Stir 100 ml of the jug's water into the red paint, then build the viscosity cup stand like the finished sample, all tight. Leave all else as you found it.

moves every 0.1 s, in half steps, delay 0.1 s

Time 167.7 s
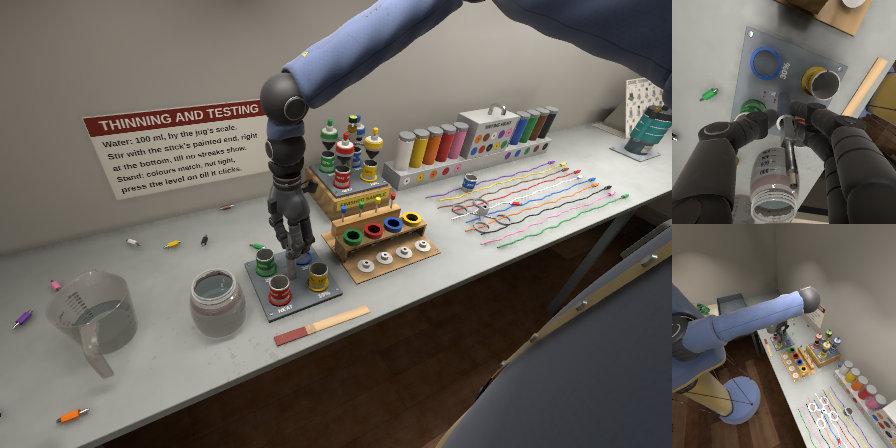C539 R484643396502600496568495427012t500481676i515515677m485517677e566499433

hold
hold
hold
hold
hold
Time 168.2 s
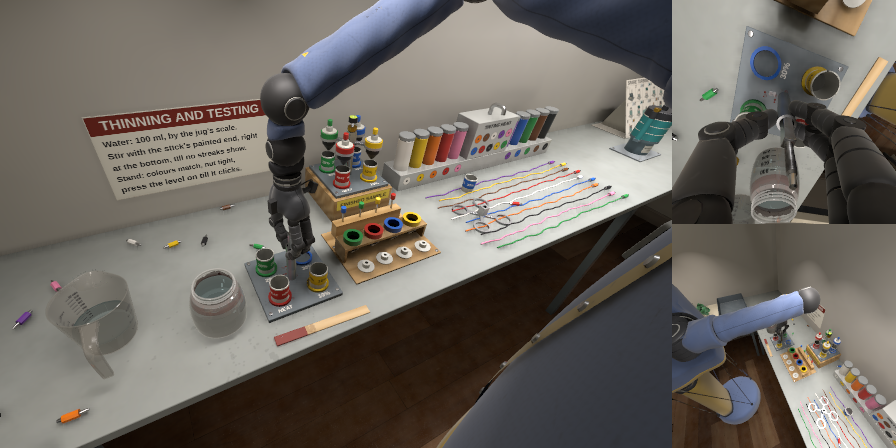C539 R484643396502600496568495427012t500481676i515515677m485517677e566499433

R500500496t500511496i500492497m500491497
R500498496t500505499i500496499m500496499
Rt500499500i500501500m500501500
R500494496t500498500i500502500m500502500
R500480496502500501500t500497500i500503500m500503500
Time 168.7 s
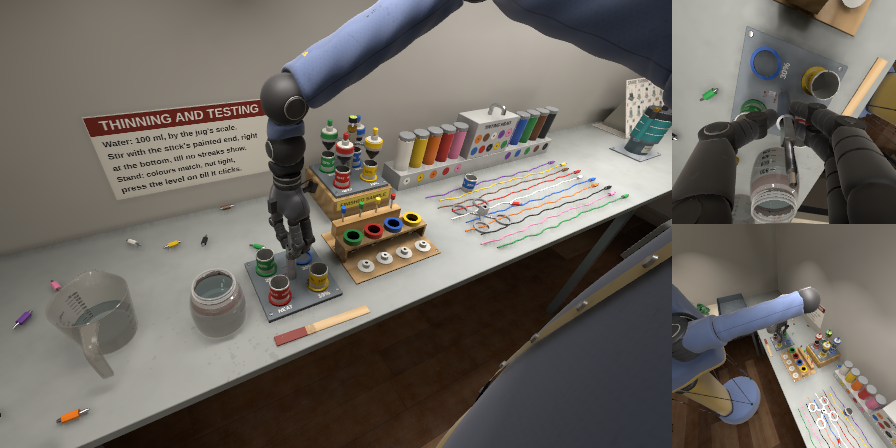C539 R484643396502600496568495427016t500479676i515517677m485518677e566498433

R502456496t500497500i500504500m500504500
R504422497504500502500t500490500i500511500m500510500
R510398503505500503500t500484500i500518500m500517501e530428496
R534396516506502501500t500486500e552426501
R559412530e578440510
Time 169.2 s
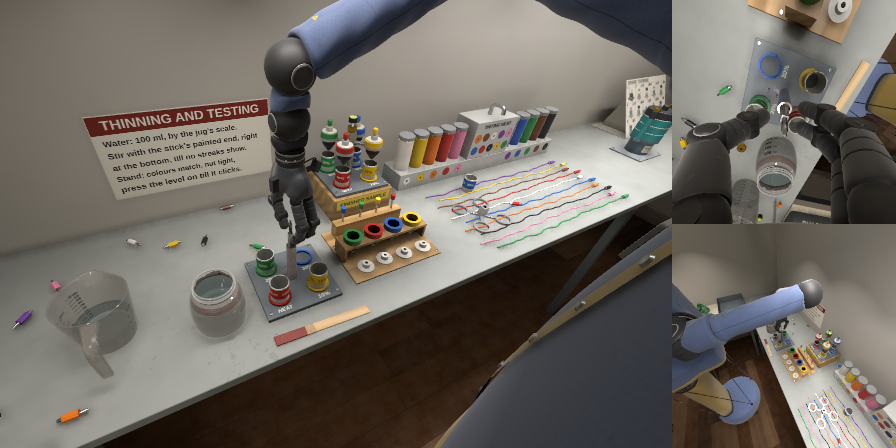C539 R487623398500600500568500426047t500464676i515533678m485533678e574484433

R584444546500504500500e602466521
R600470554500504500500e612484524
R609486559501506498500m500501500e617494522
R607490558501506498500e618498518
R606490557e620500513
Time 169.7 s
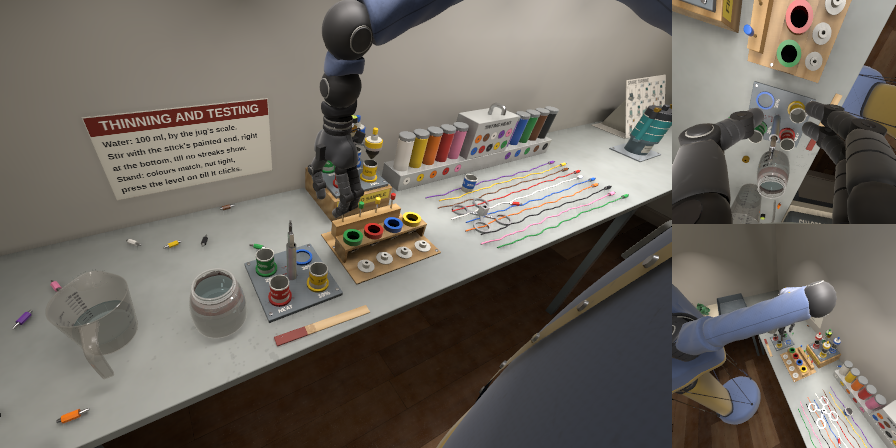C539 R513615412499600500565501424053t500461676i515537678m485537678e604478438

R607488555501504498500e623500507
R608490556501506498500e622504502
R608490556499506497500e620504497
R607490558499506497500e620510492
R607488558501506498500e621512486
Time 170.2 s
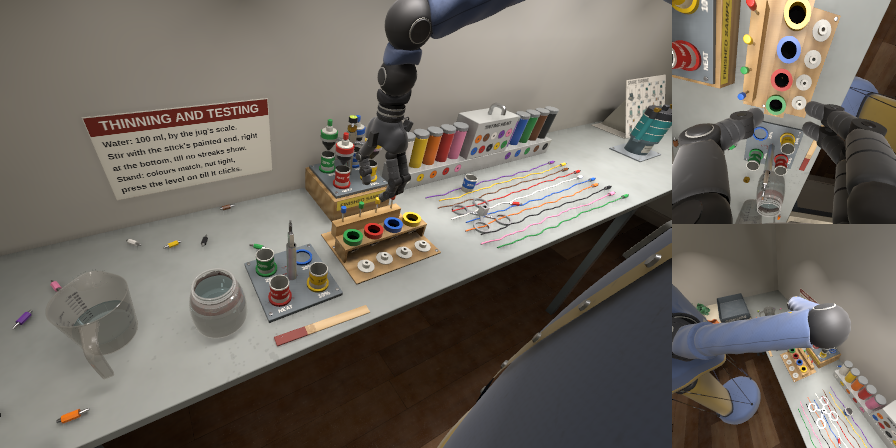C539 R542613428500600500561500421053t500461676i515537678m485537678e638478438

R608488556e620512480
R608488556501504498500e615514476
R608488556501506498500e613520472
R606490557501506498500e607524469
R607490558501506498500e602528466
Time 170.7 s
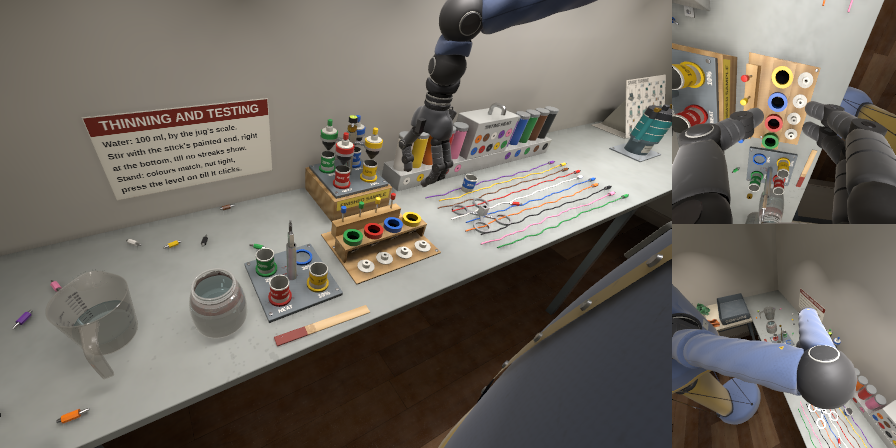C539 R571611443499600500557500418053t500461676i515537678m485537678e669482431

R607488558501506498500e600530463
R607488558e592528461
R607488558502504496500e584530461
R608488556502506496500e580536461
R607488558501506498500e574536460
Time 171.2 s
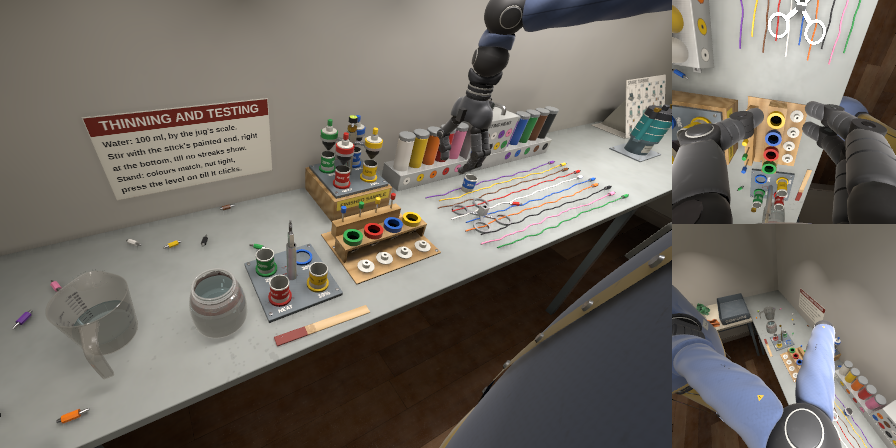C539 R599609459499600499554500416053t500461676i515537678m485537678e695490420

R607488558501506498500e567534461
R607486558502506496500e561534463
R607486558502506496500e555544466
R606488557e548552469
R602488555502504496500e537538474
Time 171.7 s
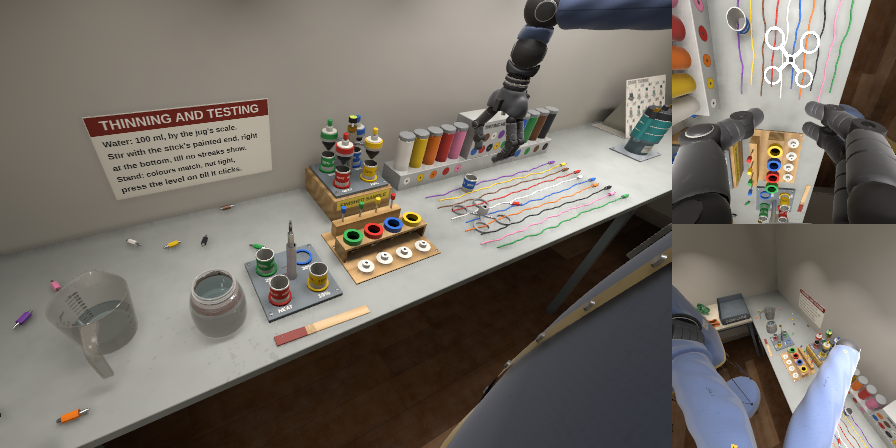C539 R628607475499600499550500413053t500461676i515537678m485537678e712502409

R593488550502506496500e528518478
R565488535e513506489
R537490520e505500496
R518492509e501492498
R507494504
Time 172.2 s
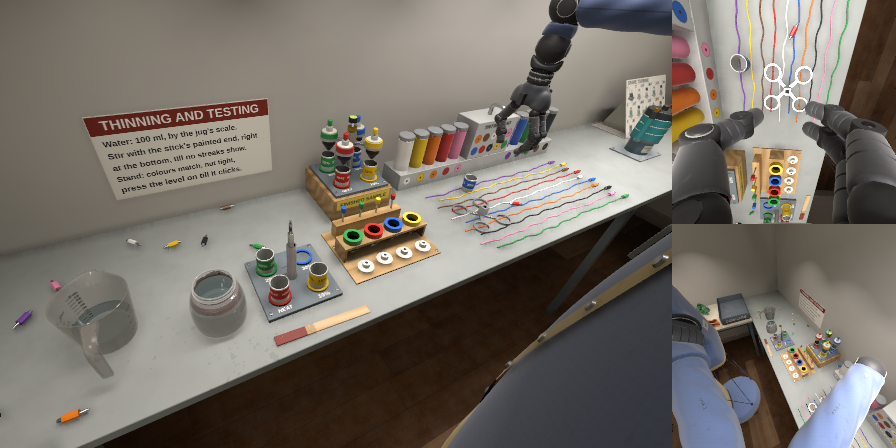C539 R644606483500600500548500412053t500461676i515537678m485537678e716504405

R502494501
R501496498
hold
hold
hold
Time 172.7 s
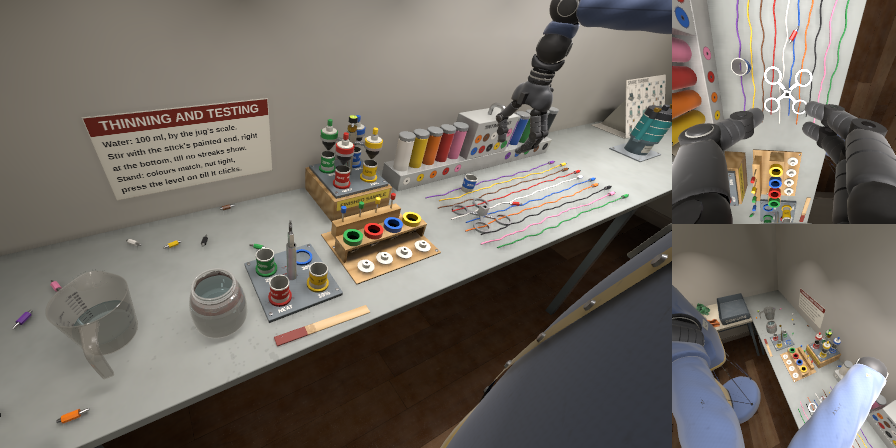C539 R644605484500600500548500412053t500461676i515537678m485537678e716504405

hold
R497496496
R496494495
hold
hold
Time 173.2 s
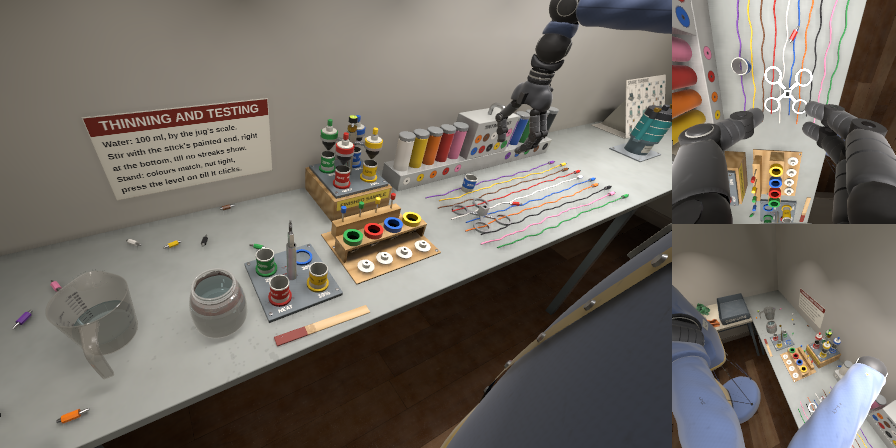C539 R644605484500600500548500412053t500461676i515537678m485537678e716504406

hold
R498498508
R496504520500496500500
R495520531500492500500e477502522
R494538536500492500500e473502524
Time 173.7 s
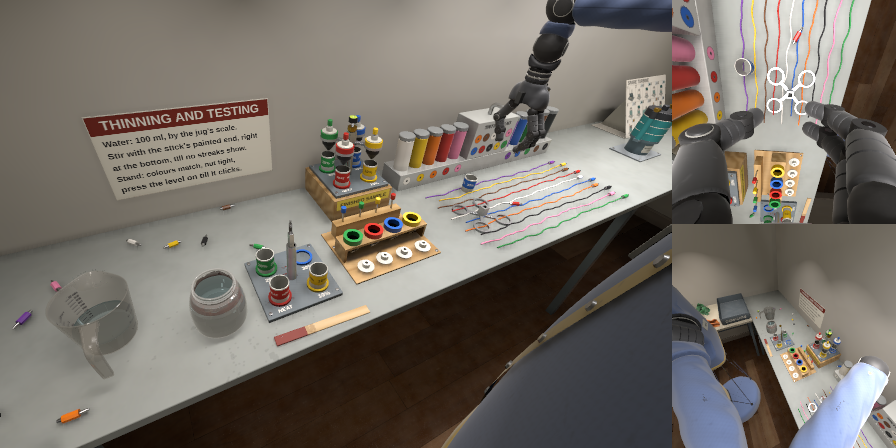C539 R643607488500600500550500414053t500461676i515537678m485537678e713503408

R495548538502492501500
R494550545502490501500
R492568557502486501500
R489582571502484501500
R490592578502484501500e413504560
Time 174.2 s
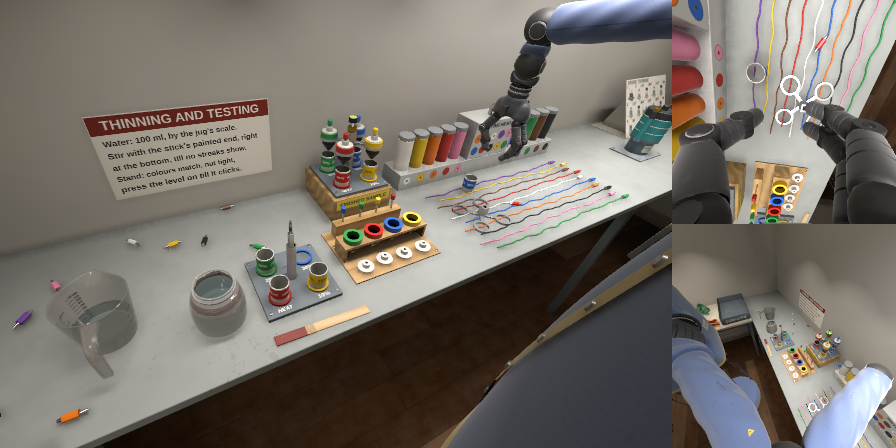C539 R642625503500600499559499419053t500461676i515537678m485537678e699501419

R489592576502484501500
R491588568504484500500
R494578554504486500500
R496554528e456544526
R499530506e488540509
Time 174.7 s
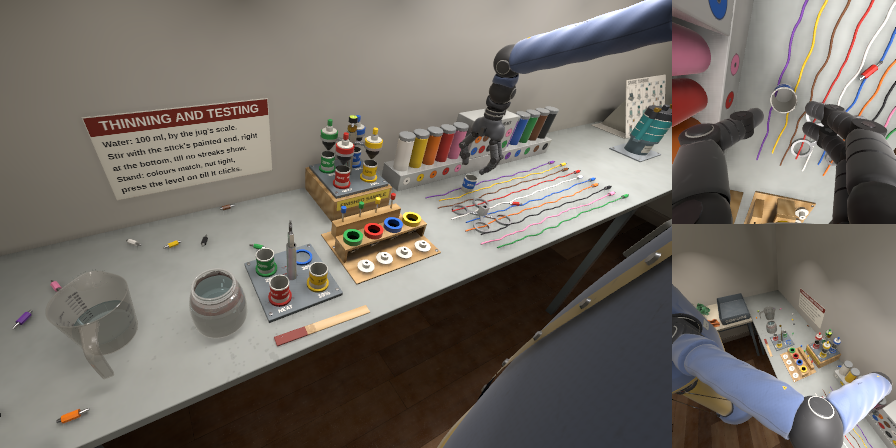C539 R640647519500600499569499427053t500461676i515537678m485537678e680507431

R502514496e495532504
R500506496e495522504
Re491516504
hold
R499496497
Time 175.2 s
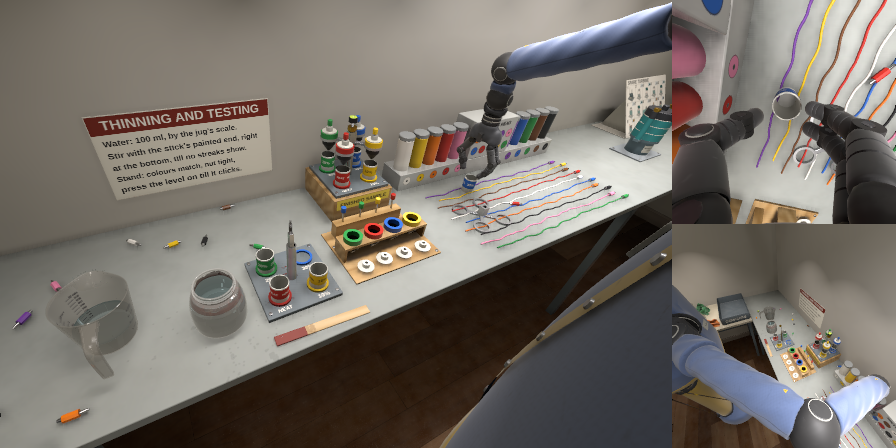C539 R640650519500600500568500427053t500461676i515537678m485537678e681511431

hold
hold
hold
hold
R502496496
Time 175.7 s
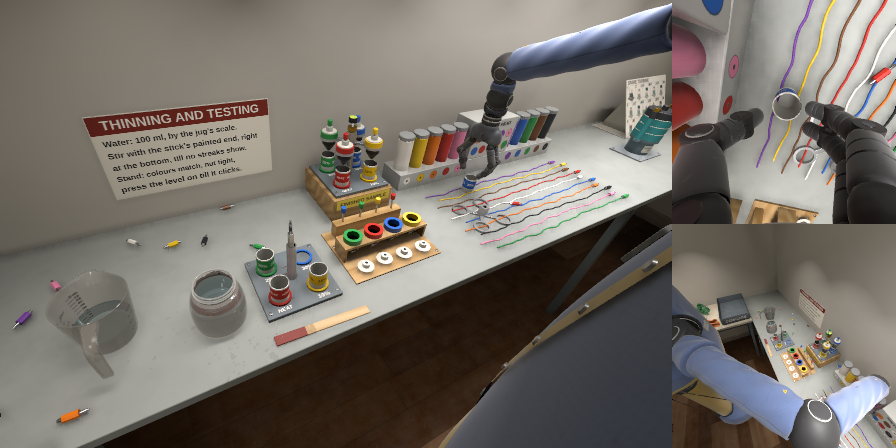C539 R640650519500600500568500427053t500461676i515537678m485537678e681511430

hold
hold
hold
R504508497e490524506
R508524498e490538506
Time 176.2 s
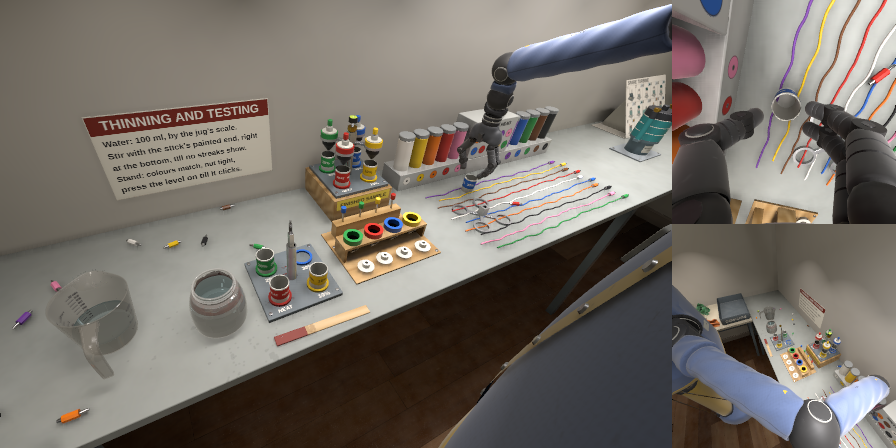C539 R640650519500600500568500427053t500461676i515537678m485537678e682512430

R508540498e487548507
R504542497
R502532496e490540506
R500518496e493532505
R500510496e491526504
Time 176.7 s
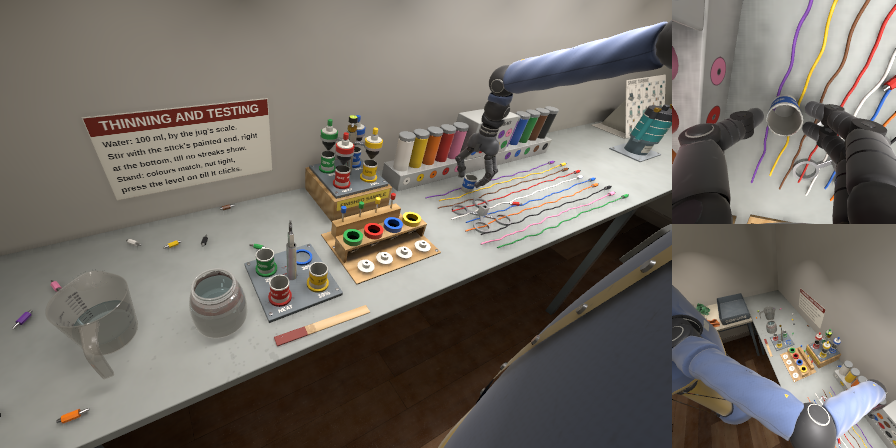C539 R642660519500600500568500427053t500461676i515537678m485537678e682521431

R499504497e492526507
R499500497500500500500e488518505
hold
hold
R500496496
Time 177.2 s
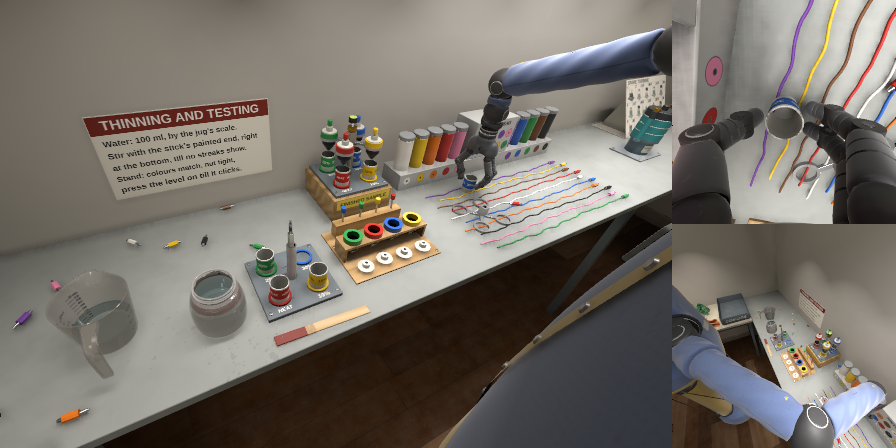C539 R642661519500600500568500427053t500461676i515537678m485537678e682523431

Rt500504500i500497500m500496500
Rt500505500i500496500m500495500
Rm500495500
Rt500505500i500496500m500495500
Rt500505500i500496500m500495500
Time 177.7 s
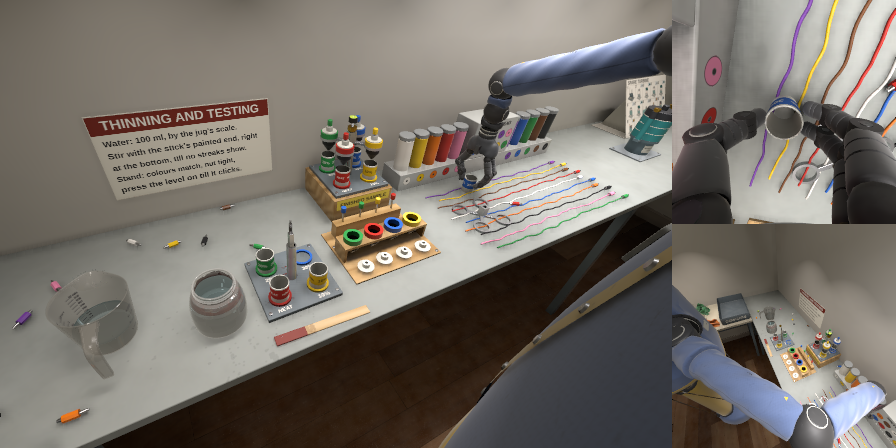C539 R642661519500600500568500427043t500467676i515533678m485532678e682523431

Rt500505500m500495500
Rt500500501i500496501m500501500
Rt500499500m500501500
Rt500503499i500499500m500497499
Rt500508498i500498499m500494499
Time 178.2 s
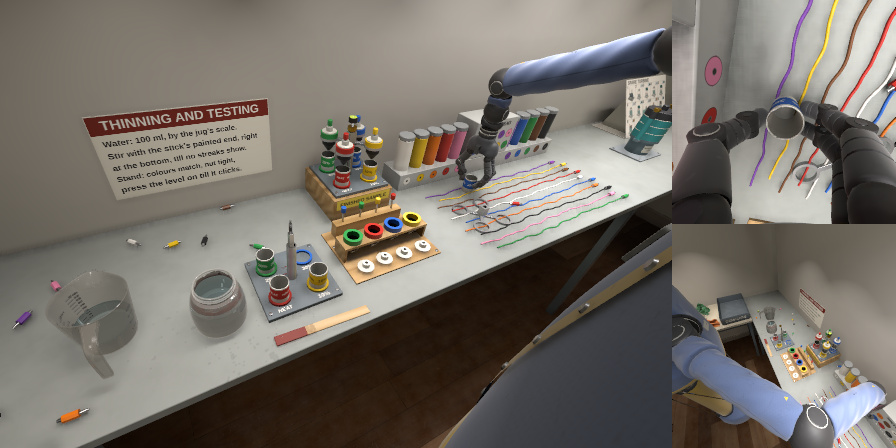C539 R642661519500600500568500427040t500468677i515530679m485531678e682523431

R498494495
R491480486i500497499
R479464471i500495498m500494498
R454460441500498500500t500507498i500494498m500492498
R430462415500494500500
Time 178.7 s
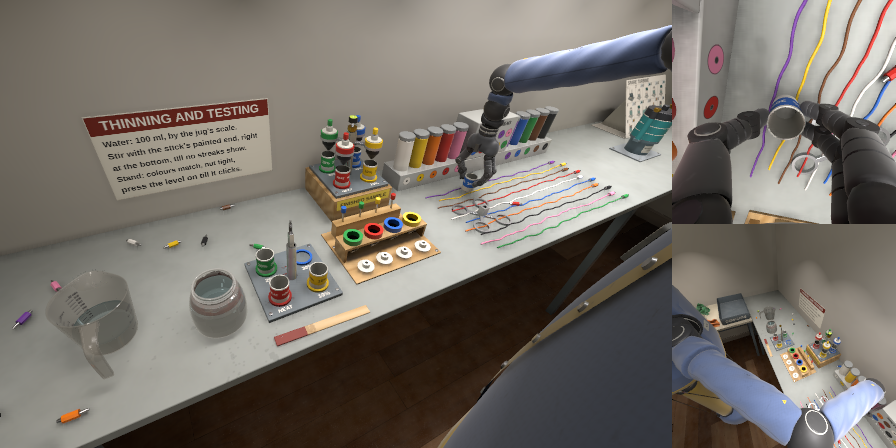C539 R637656513500600500569500427037t500470677i515530678m485530678e686521428

R420466400t500508498
R417466401500496500500t500509498i500494499e514488491
R417466401497494501500t500510497i500493499m500491498e504486497
R414466403497494501500e496488503
R411468404497494501500
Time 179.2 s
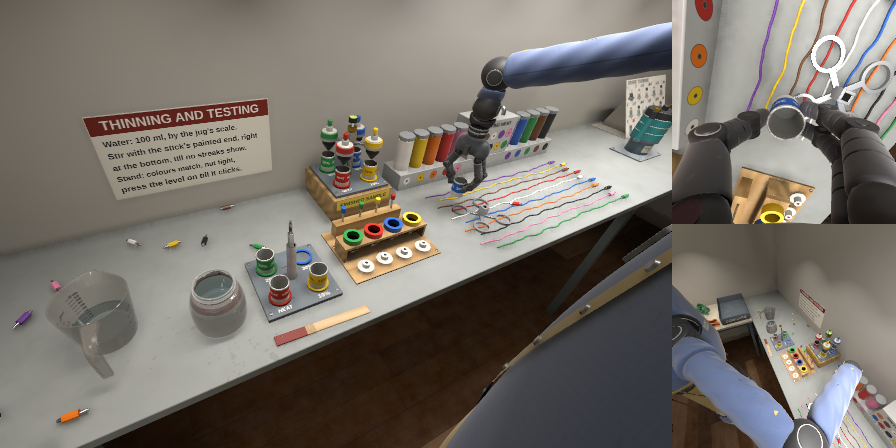C539 R615648488500600501572501431036t500471677i515529678m485529678e692517425

R410466406
R407466407497496501500
R406466409497494501500e459488521
R403468411497494501500
R401470415500494500500
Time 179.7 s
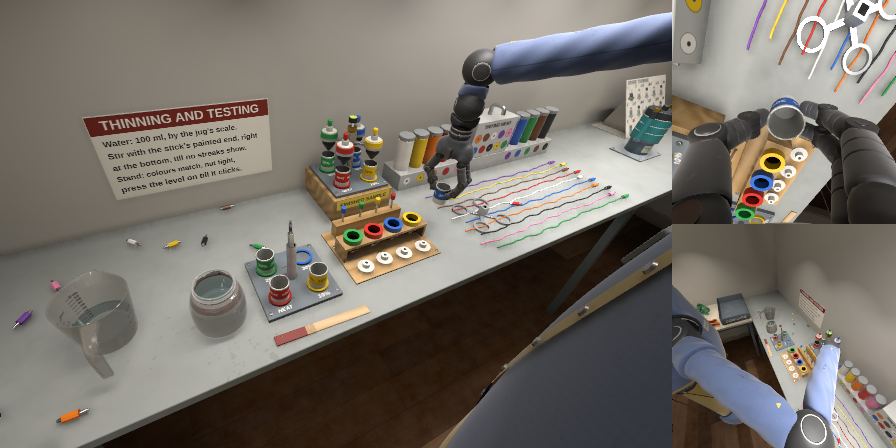C539 R591639464500600501575500434036t500471676i515529678m485529678e684514429

R399476418
R392480421497496501500e422488535
R391488423497494501500e410490536
R388492426497494501500e404496535
R389498429497494501500e399502532
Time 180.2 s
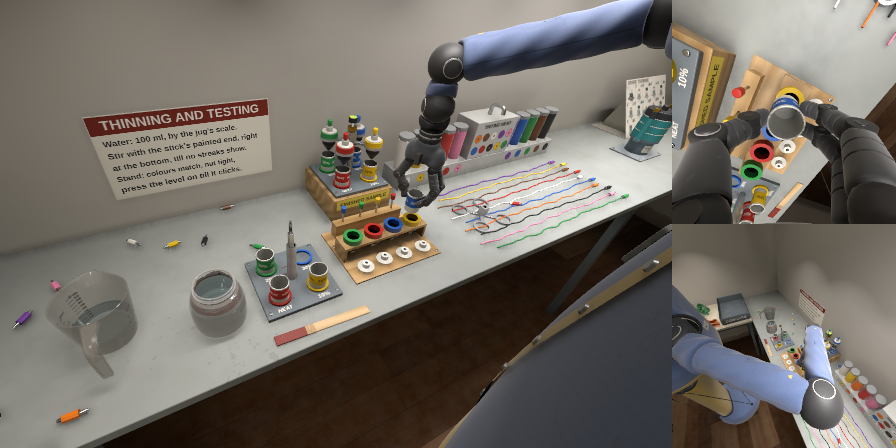C539 R563636444500600500578500438036t500471676i515529678m485529678e662512438

R386496434499494502500e394500529
R384496437500494500500e382502525
R382496441500496500500e378502520
R381498443499496502500e383506514
R379498446499494502500e382508509
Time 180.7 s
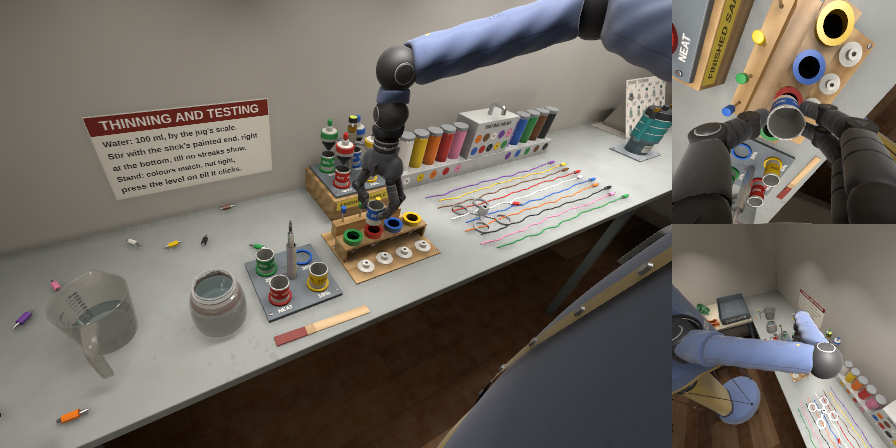C539 R532635429500600500581500442036t500471676i515529678m485529678e630511445

R381508447e374512502
R379516451502496501500
R381524452501494503500
R386530454501494503500
R400540462501496503500
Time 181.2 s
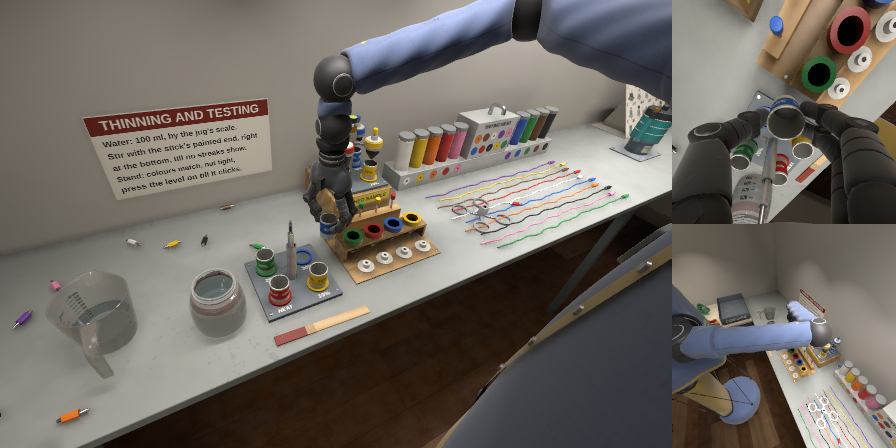C539 R500641417500600500584500446036t500471676i515529678m485529678e596516443

R421550469e413536485
R457546483502498501500e449532489
R488534493
R501520498
R503510499
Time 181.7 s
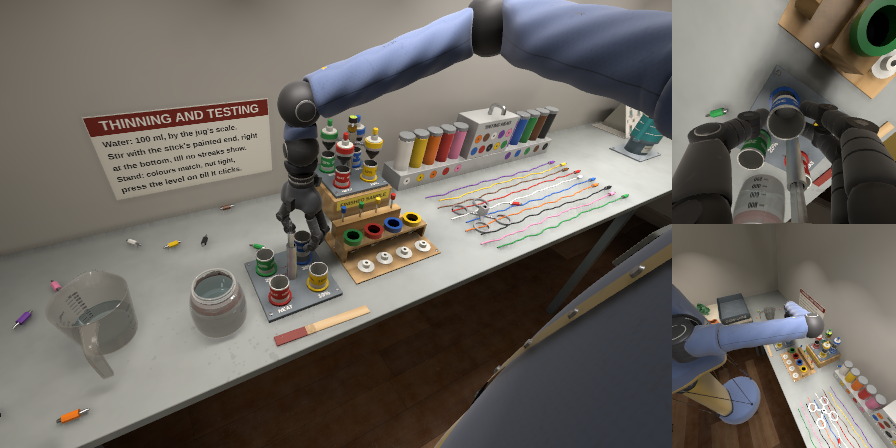C539 R489652413500600500585500447036t500471676i515529678m485529678e583523441

hold
hold
hold
hold
hold
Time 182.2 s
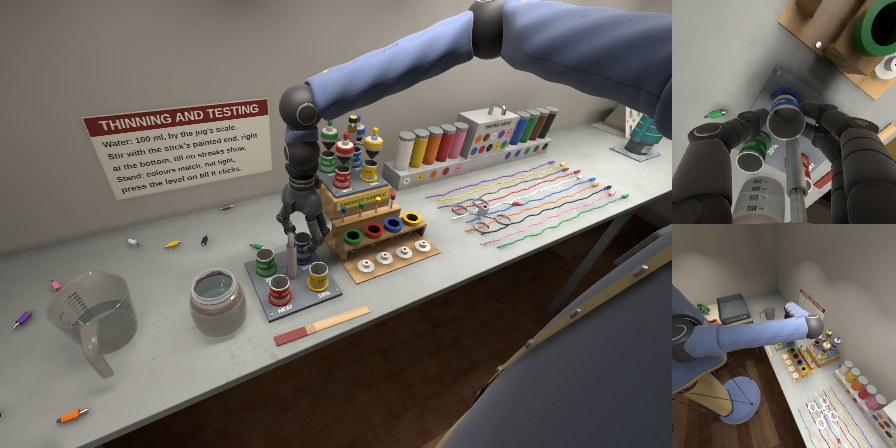C539 R489653413500600500585500447036t500471676i515529678m485529678e583523441

R500498500
hold
R499498497
hold
hold
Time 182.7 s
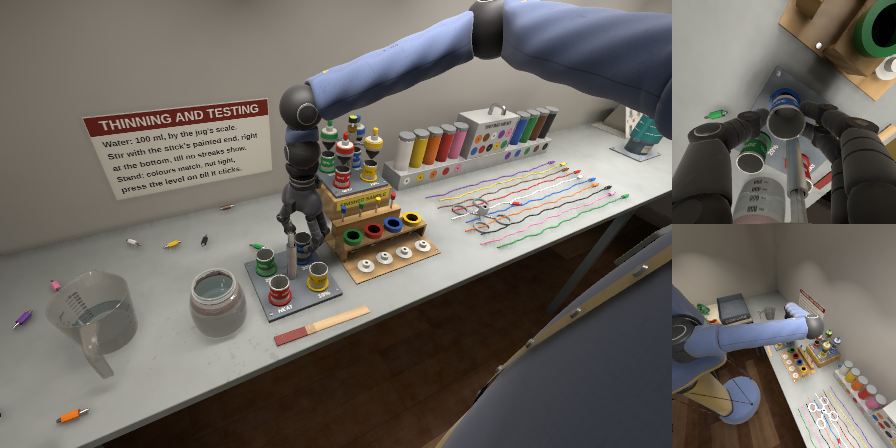C539 R489653413500600500585500447036t500471676i515529678m485529678e583523441

hold
hold
R502500501487500507500
R503502504477500513500
R505508507476500514500
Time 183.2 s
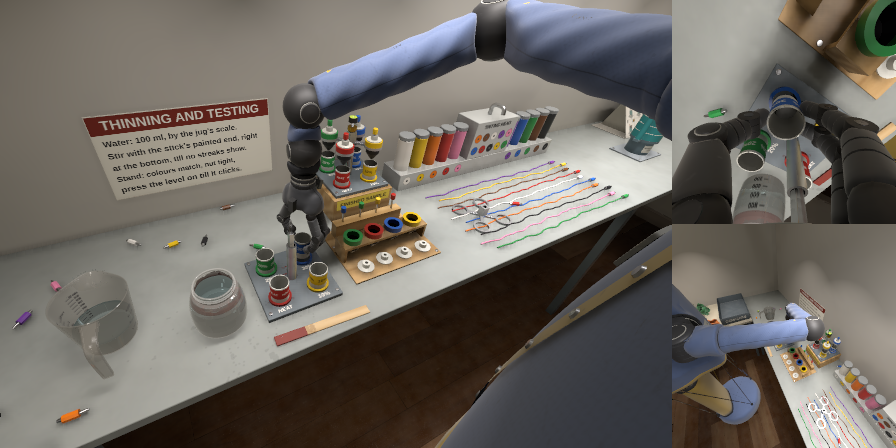C539 R489653414496600492585500447036t500471676i515529678m485529678e590526442

R503512506484500512500
R502512501
R499510497
R497506496500500500500i500492497m500492498
R500506500
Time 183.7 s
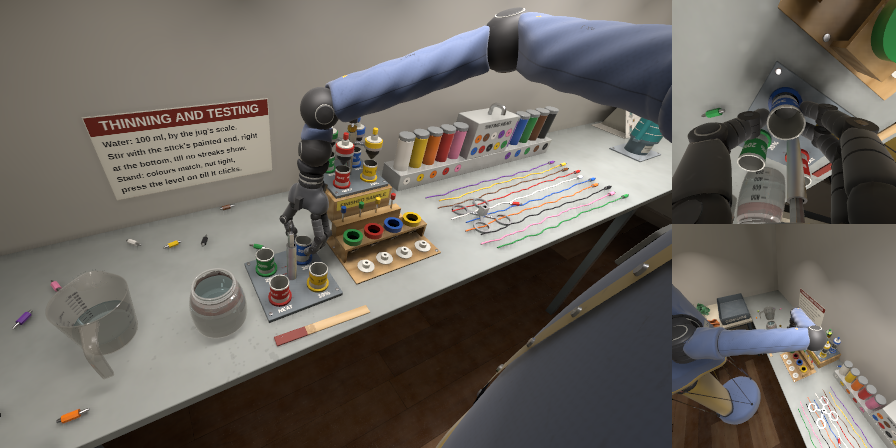C539 R490657414491598485585500447036t500471676i515529678m485529678e595530443

R504502505
R506500506
R501498498509500496500
R494500490516500491500
R491502484521500486500e432484486
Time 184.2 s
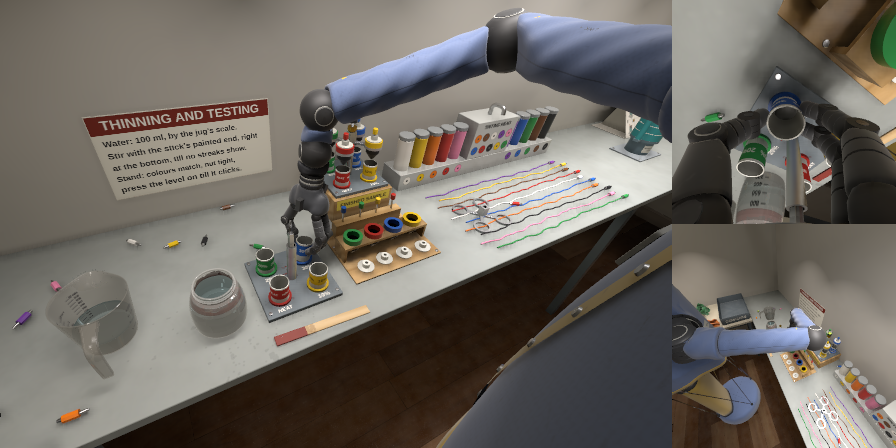C539 R490658415494599491585501447036t500471676i515529677m485529678e592529442

R491502484521500486500e429484484
R494502490514500491500e454494489
Re484502496
hold
Rt500508498i500495499m500493499
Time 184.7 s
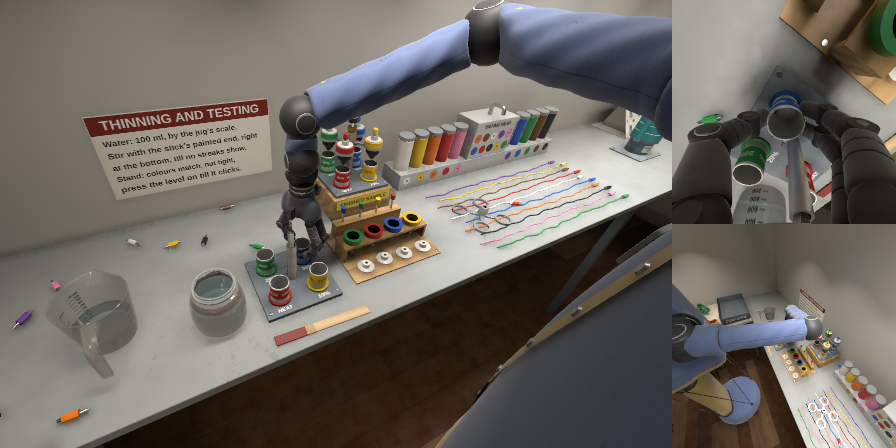C539 R489658413500600500585500447036t500470676i515529677m485529678e583527440

hold
Rt500510498i500493499m500492499
hold
hold
hold
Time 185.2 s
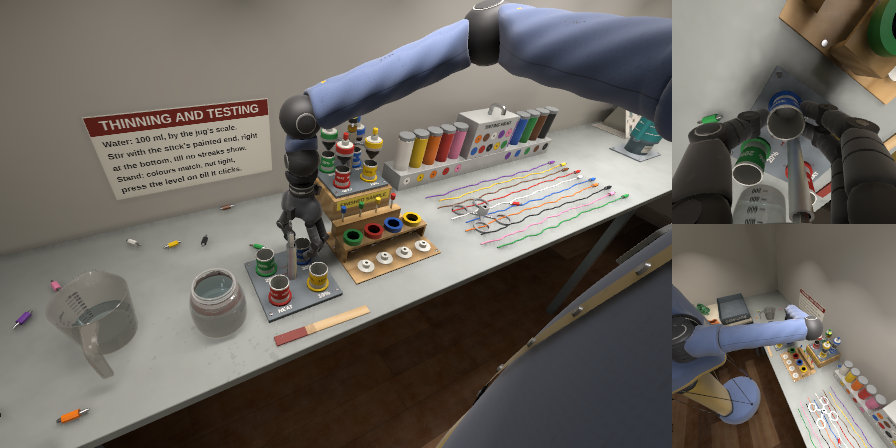C539 R489658413500600500585500447036t500470677i515529677m485529678e582527440

hold
R500498496t500506498i500496499m500495499
Rt500501500i500499500m500499500
Rt500499500i500501500m500501500
R501494498t500498500i500503500m500503500
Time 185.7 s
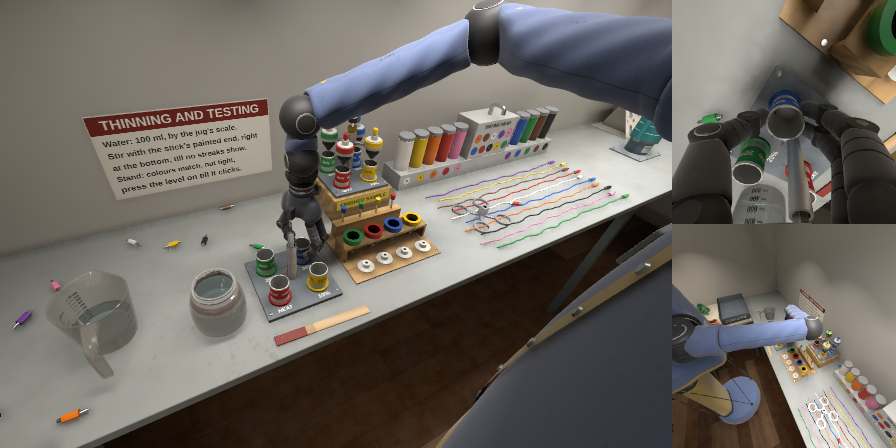C539 R489658413500600500585500447038t500469677i515530678m485530678e582527440

R501476498t500497500i500504500m500504500
R509454500500502500500t500493500i500507500m500506500
R540440515500504500500t500493500i500507501m500506500
R575436529500506500500i500504500
R597440539500510500500e608462519
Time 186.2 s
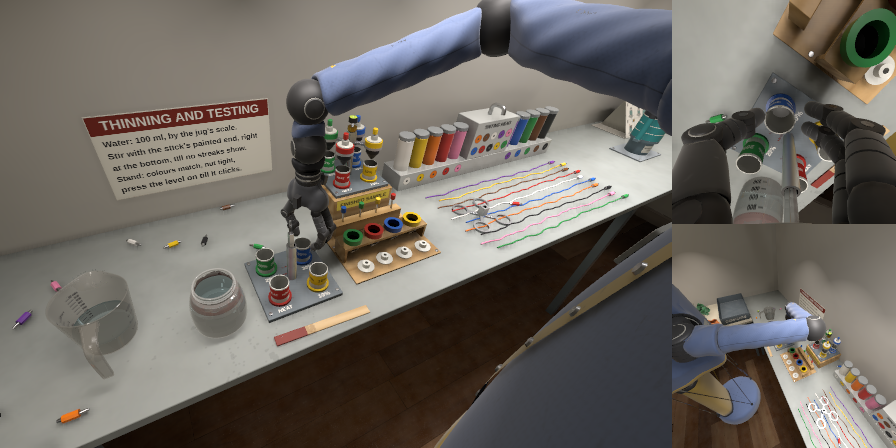C539 R497647417500600500583500445053t500461677i515537678m485537678e593520443

R604448543498510499500e611466514
R606458544499510497500e611474510
R606464544499512497500e615480505
R610474545501512498500e623484500
R611478546500510500500
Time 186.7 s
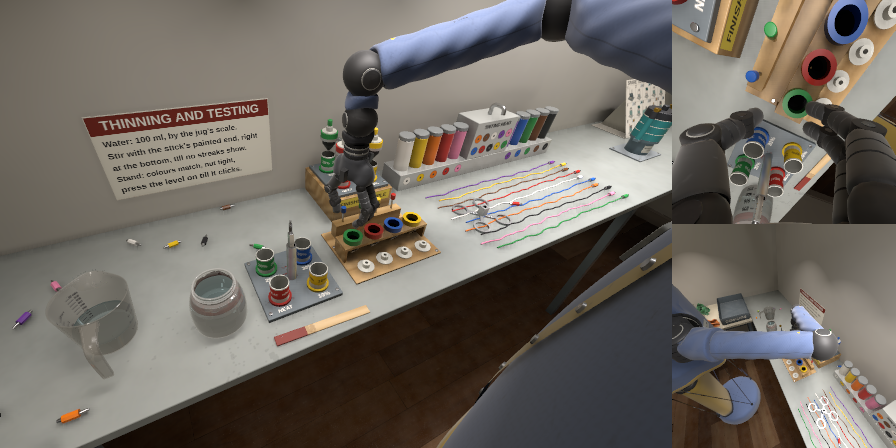C539 R526637429499600500577501437054t500461677i515537678m485538678e625512445

R613486547498510499500
R614494546499512497500
R611504546501512498500e609506479
R611508546501510498500e609506475
R611510546501510498500e606508471
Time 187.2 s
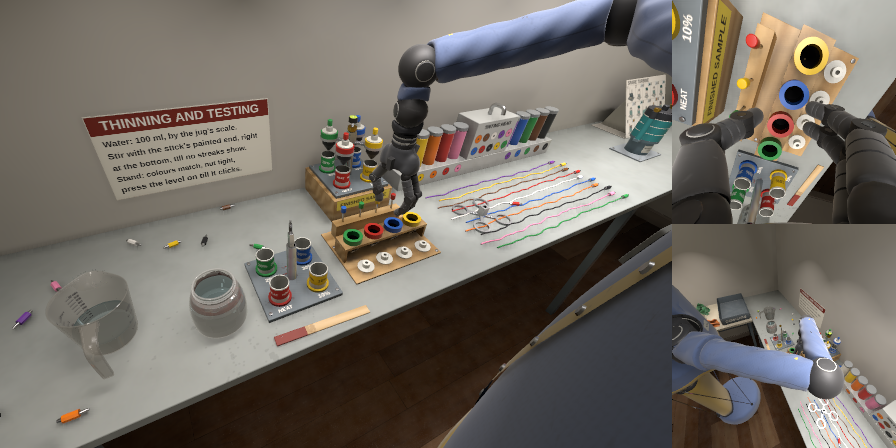C539 R556637442499600500571500429054t500461677i515537678m485538678e656513440

R612508545501512498500e604508467
R612508545500512500500e602512462
R614506546500512500500e600510458
R613504547501512498500
R613502547501512498500
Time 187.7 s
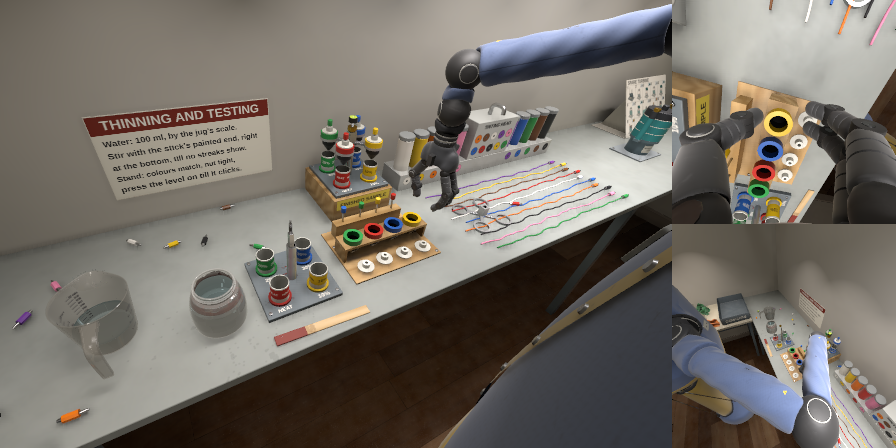C539 R586639455499600500563500422054t500461677i515537678m485538678e683515430

R612504545501510498500
R614502546501510498500
R612502545501512498500
R611504546501512498500
R613504547501512498500
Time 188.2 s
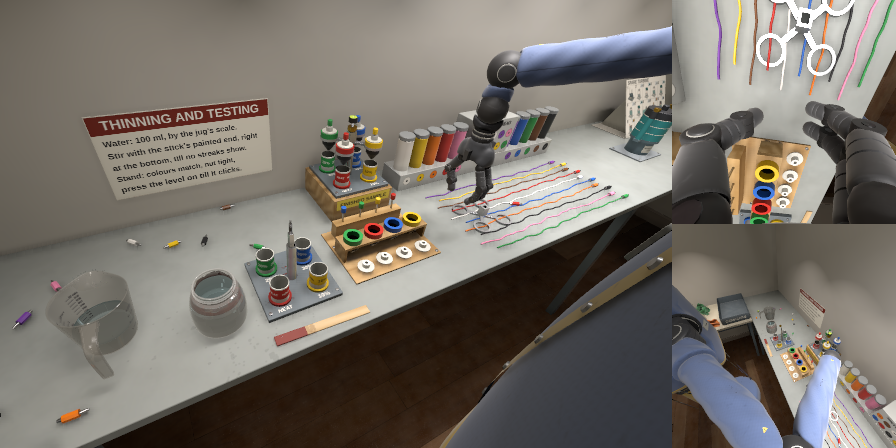C539 R617641468500600499554500416054t500461677i515537678m485538678e704518417

R612504545501512498500
R604506543503510499500
R589512537503508499500
R555520520
R518522505501502498500e498500504
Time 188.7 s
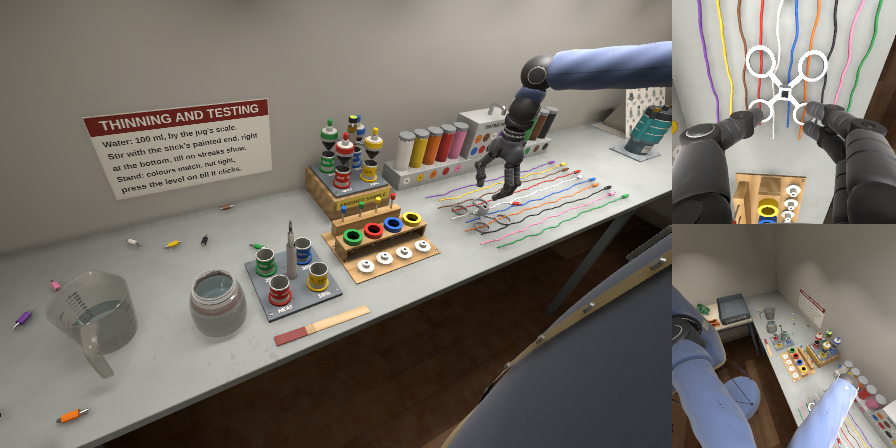C539 R641645478500600500547500412054t500461677i515537678m485538678e714521409

R499516497e493498508
R496506498e494498506
R499502497
R499498497
hold
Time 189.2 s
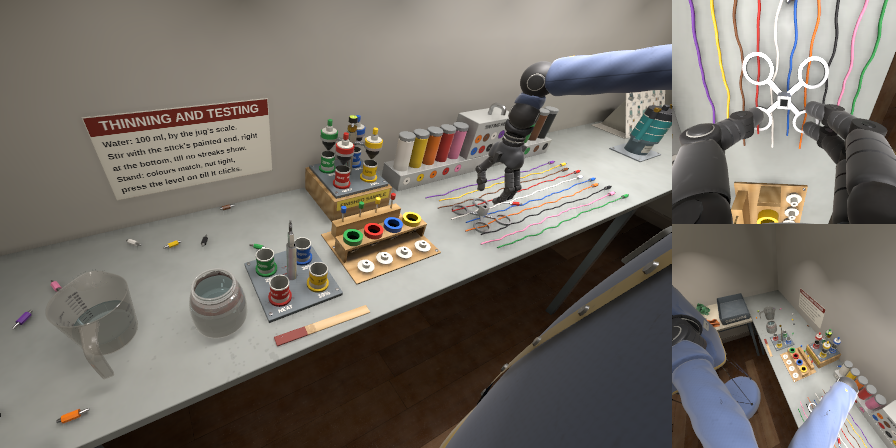C539 R641648478500600500547500412054t500461677i515537678m485538678e713520409

hold
hold
hold
R497496496
R497494496
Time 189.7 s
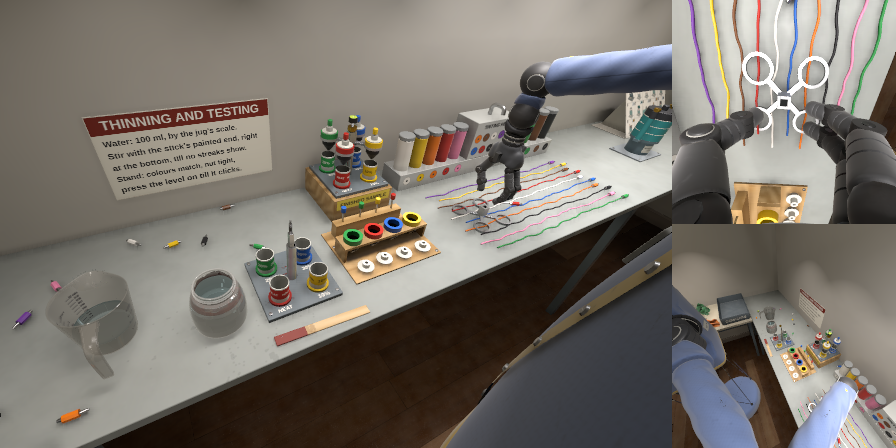C539 R641648478500600500547500412054t500461677i515537678m485538678e713520409

R497494496
hold
hold
hold
R501518498t500506499i500492500m500494499
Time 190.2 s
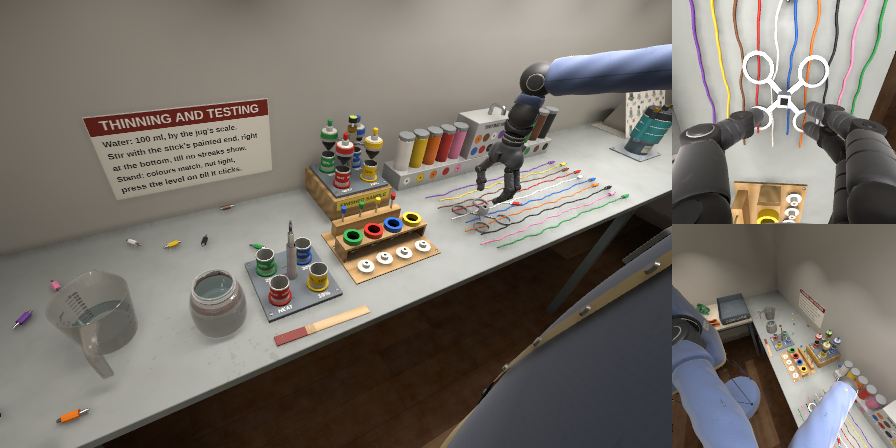C539 R641647478500600500547500412054t500461677i515537678m485538678e713520409

R503540499i500490500
R503556499t500506500i500496501m500495500
R504560497501502503500t500505500i500496500m500496500
R504550497t500505500m500496500
R502532496t500501500i500499500m500499500
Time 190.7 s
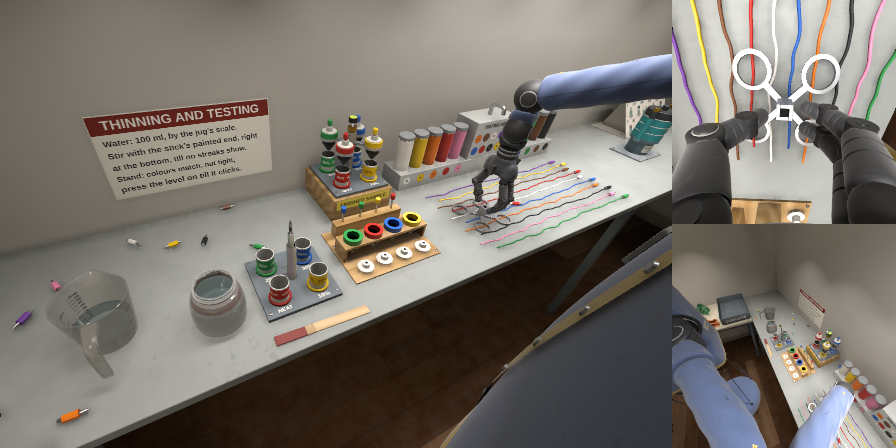C539 R642661478500600500546500411038t500469677i515529678m485531678e710523412

R500516496t500503499i500497499m500498499
R499506497t500501500i500499500m500497500
R499502497t500503500i500498500m500498500
Rt500506498i500496499m500496499
Rt500499500i500500501m500499500
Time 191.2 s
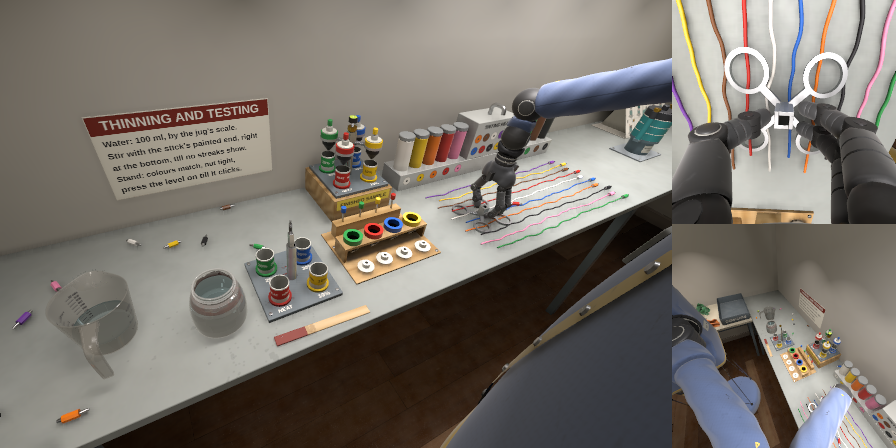C539 R642665478499600500546500411032t500473676i515527678m485528677e709524413

Rt500498501
Ri500502500m500501501
hold
hold
hold
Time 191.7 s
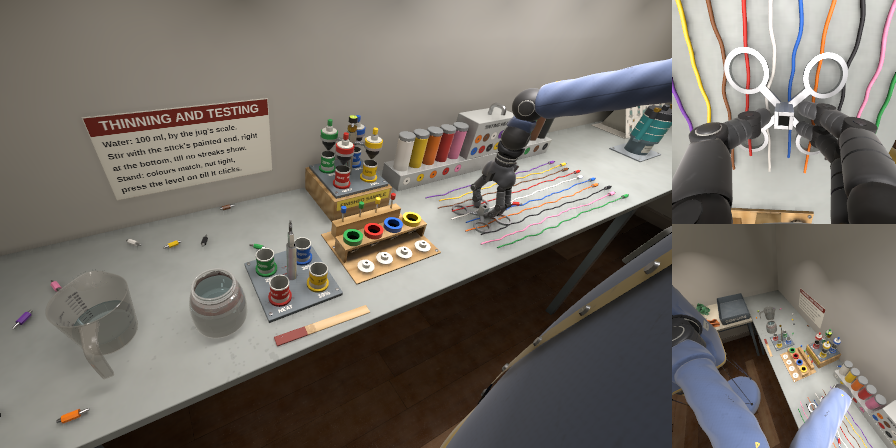C539 R642665478499600500546500411034t500471677i515527678m485528678e709524413

hold
Rt500506500i500496501m500495500
hold
Rt500506500i500496500m500495500
Rt500506500i500494500m500495500
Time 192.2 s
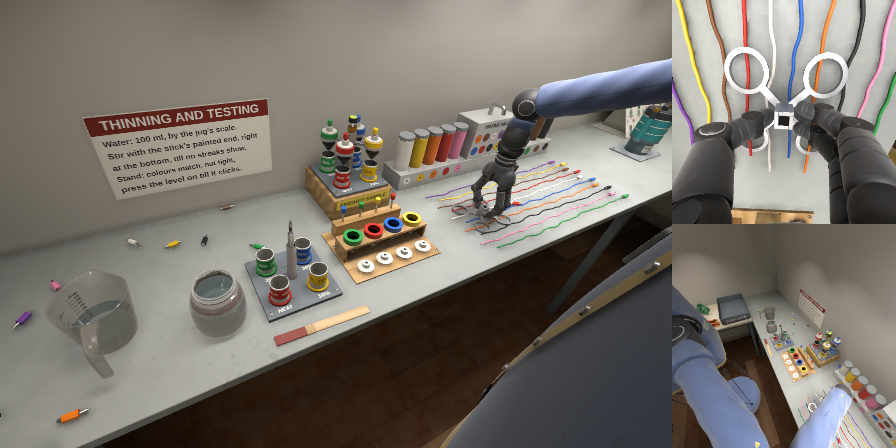C539 R642665478499600500546500411025t500476677i515524678m485523678e709524413

Rt500501500i500494500m500495500
Ri500495500m500495500
Rt500504498i500498499m500498499
Rt500512496i500495498m500496498
Rt500517494i500491496m500492497
